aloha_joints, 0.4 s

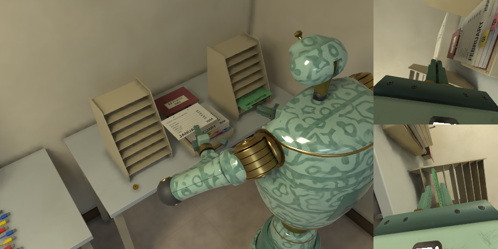R joints 46 46 -106 70 -70 -68 -86, 517 -286 875, 93 36 -2, 2 0 100, 22. L joints 46 43 -93 106 101 67 9, 501 122 997, 94 -33 0, 0 -1 -100, 3. Torso joints 425. Base. Camera -390 722 2041, 62 -38 -69, -57 -82 -6
[0.811, 0.753, -1.629, 1.853, 1.763, 1.163, 0.150, 0.03, 0.804, 0.801, -1.853, 1.230, -1.230, -1.190, -1.503, 0.20, 0.425, 0.000, 0.000, 0.000]

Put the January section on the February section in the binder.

[0.852, 0.460, -1.629, 1.623, 1.933, 1.149, 0.073, 0.00, 0.810, 0.822, -1.864, 1.128, -1.298, -1.202, -1.358, 0.20, 0.424, 0.000, 0.000, 0.000]
